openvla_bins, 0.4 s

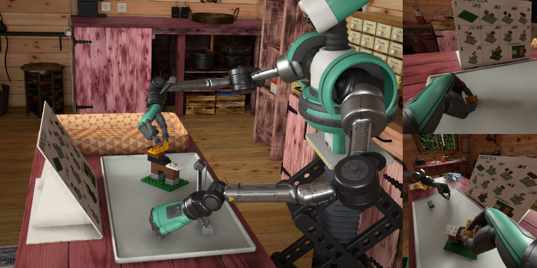R -129 26 1727, 43 89 -12, -65 22 -73, 4, tips 16 33 124, 16 57 125, 7 45 63, -10 43 56, -22 41 51. L -106 247 1408, -19 55 81, 97 -3 25, 2, tips 15 -35 124, 16 -59 125, 7 -45 63, -10 -42 56, -22 -42 51. Base. Camera 711, 4 -95 -32

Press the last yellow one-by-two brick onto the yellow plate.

128 125 128 128 128 128 0 127 116 133 126 140 133 128 128 128 128 128 128 128 128 128 128 116 130 128 126 127 0 128 130 129 128 126 130 128 128 128 128 127 127 128 128 128 128 128 128
